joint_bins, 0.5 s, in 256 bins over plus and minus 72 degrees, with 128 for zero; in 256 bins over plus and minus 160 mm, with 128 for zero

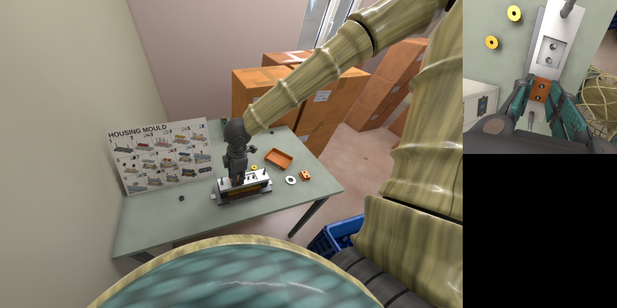R joints 141 30 36 139 109 47 -13, 479 -120 107, 0 0 -100, -100 -5 0, 31. Torso joints 575. Base. Head -13 46. Camera 128 -18 624, 68 -16 -72, -23 -97 0

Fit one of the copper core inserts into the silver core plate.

126 127 127 128 125 126 130 49 128 128 128 128 128 128
